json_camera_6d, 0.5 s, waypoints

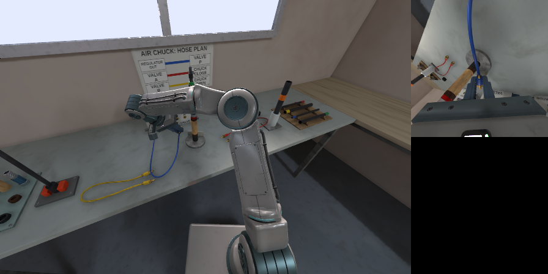R -127 -33 664, 50 33 80, -86 30 41, 14. Base. Camera 540, 0 -73 -68
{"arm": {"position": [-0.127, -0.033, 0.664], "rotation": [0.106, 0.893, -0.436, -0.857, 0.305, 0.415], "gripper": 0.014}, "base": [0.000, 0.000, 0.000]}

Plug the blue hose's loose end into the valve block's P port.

{"arm": {"position": [-0.156, -0.070, 0.771], "rotation": [0.601, 0.710, -0.367, -0.657, 0.701, 0.279], "gripper": 0.000}, "base": [0.000, 0.000, -0.001]}
